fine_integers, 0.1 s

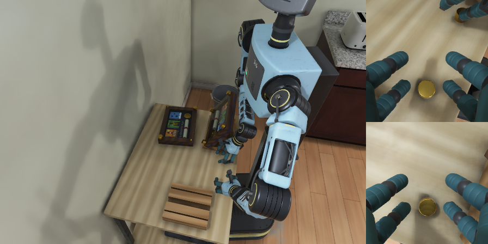R 187 31 48, 45 4 -89, 9 -100 1, 39, tips 18 -28 131, 19 27 131, -19 27 131, -19 -28 131. L 200 175 53, 19 -73 -66, -97 -26 0, 39, tips 19 27 132, 19 -28 131, -19 -27 131, -19 27 131. Base. Camera 386 748 1089, 0 -68 -73, -100 2 -2
18693,3122,4772,-30380,-1377,-7246,3889,1827,-2767,13114,1857,2742,13098,-1857,2746,13109,-1857,-2753,13094,19986,17518,5313,19645,-15074,8914,3886,1869,2749,13156,1857,-2757,13126,-1857,-2743,13087,-1857,2701,13092,0,0,0

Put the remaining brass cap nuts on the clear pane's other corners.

18659,2966,4692,-30331,-1351,-7342,3836,1826,-2779,13115,1857,2772,13116,-1857,2706,13116,-1857,-2712,13101,19993,17509,5307,19647,-15066,8907,3871,1868,2745,13159,1857,-2776,13126,-1857,-2682,13141,-1857,2711,13087,-1,-11,4
